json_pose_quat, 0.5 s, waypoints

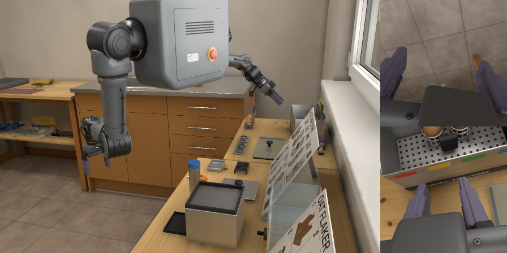R 16 -751 180, -64 -31 -70, -43 90 -1, 41. L 450 111 -13, 0 0 -100, 0 -100 0, 94. Base. Camera -783 802 613, 65 -69 -31, -74 -68 -4
{"right": {"position": [0.016, -0.751, 0.180], "rotation": [0.375, 0.204, -0.900, 0.089], "gripper": 0.041}, "left": {"position": [0.450, 0.111, -0.013], "rotation": [0.000, -1.000, 0.000, 0.000], "gripper": 0.094}, "base": [0.000, 0.000, 0.000]}

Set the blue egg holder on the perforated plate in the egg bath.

{"right": {"position": [0.204, -0.722, 0.151], "rotation": [0.375, 0.179, -0.906, 0.076], "gripper": 0.044}}
